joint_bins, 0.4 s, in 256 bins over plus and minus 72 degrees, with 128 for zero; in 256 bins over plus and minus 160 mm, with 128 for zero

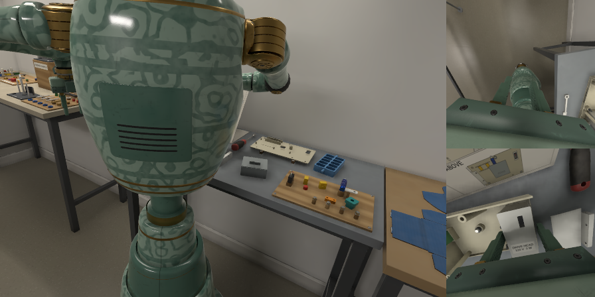R joints 67 25 -89 103 97 -103 144, 392 -70 936, 0 1 -100, -55 -83 -1, 66. L joints 99 98 -113 138 104 -94 108, 254 387 1023, 0 0 -100, 61 -79 0, 38. Torso joints 427. Base. Camera -655 -142 1332, 91 -3 -42, 1 -100 7

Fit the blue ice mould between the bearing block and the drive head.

133 143 131 144 137 123 106 152 128 128 128 128 128 128 128 88 128 128 128 128
